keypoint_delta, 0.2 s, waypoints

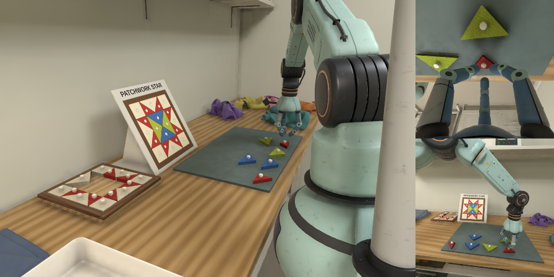R 316 352 1106, 1 100 0, 84 0 55, 22, tips 0 -19 146, 16 9 147, -16 9 146. Base. Camera 419, 0 33 95, 100 -1 0

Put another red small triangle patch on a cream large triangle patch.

R500524497504499503497499498t500500499i500500500m500500500 B499500500
